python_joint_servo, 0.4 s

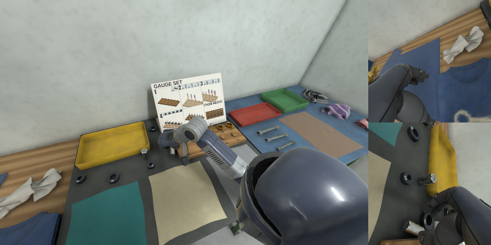R joints 66 37 -70 113 40 -79 -36, 485 -229 73, 29 -27 -92, 65 76 -2, 33, tips 15 23 124, 23 70 125, 6 71 125, -10 40 66, -21 39 60. L joints 92 64 -48 114 66 -101 12, 372 442 222, 0 0 -100, -98 -21 0, 96, tips 15 12 123, 21 -106 124, 4 -106 125, -13 -107 122, -28 -104 102. Torso joints 573. Base. Head -34 41. Camera 102 -46 601, 62 -42 -66, -56 -83 0
right.servo_j([1.155, 0.638, -1.217, 1.972, 0.691, -1.370, -0.623])
right.gripper.move(0.033)
right.move_thumb(0.015, 0.023, 0.124)
right.move_index(0.023, 0.070, 0.125)
right.move_middle(0.006, 0.071, 0.125)
right.move_ring(-0.010, 0.040, 0.066)
right.move_little(-0.021, 0.039, 0.060)
left.servo_j([1.605, 1.115, -0.838, 1.986, 1.148, -1.759, 0.215])
left.gripper.move(0.096)
left.move_thumb(0.015, 0.012, 0.123)
left.move_index(0.021, -0.106, 0.124)
left.move_middle(0.004, -0.106, 0.125)
left.move_ring(-0.013, -0.107, 0.122)
left.move_little(-0.028, -0.104, 0.102)
torso.move(0.573)
base.move(0.000, 0.000, 0.000)
head.move(-0.597, 0.723)

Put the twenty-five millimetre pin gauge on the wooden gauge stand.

right.servo_j([1.203, 0.655, -1.264, 1.951, 0.741, -1.319, -0.829])
right.move_little(-0.021, 0.040, 0.059)
